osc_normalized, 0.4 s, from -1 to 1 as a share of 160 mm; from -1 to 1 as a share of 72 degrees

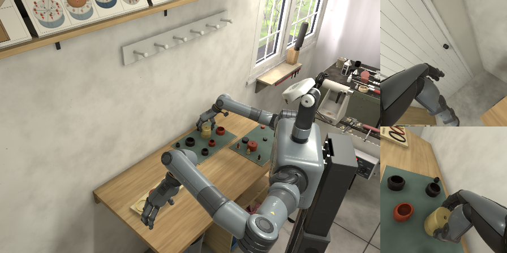R 501 -551 947, -1 -2 -100, 94 35 -2, 51, tips 17 13 123, 27 80 125, 6 80 124, -14 43 57. L 507 339 1231, 0 -1 -100, -56 -83 0, 96, tips 17 13 122, 29 -106 123, 6 -107 125, -18 -107 121. Camera 236 1043 2169, 18 -78 -60, -97 -24 2

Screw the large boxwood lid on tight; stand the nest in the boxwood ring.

[0.006, -0.006, 0.005, 0.007, -0.004, 0.578, 0.25, 0.000, 0.000, 0.000, 0.000, 0.000, 0.000, 0.000, 0.000, 0.000, 0.000, 0.000, 0.000, -0.003, 0.003, 0.000, 0.000, 0.000, 0.000, -1.00, 0.000, 0.000, 0.000, 0.000, 0.000, 0.000, 0.000, 0.000, 0.000, 0.000, 0.000, 0.000]
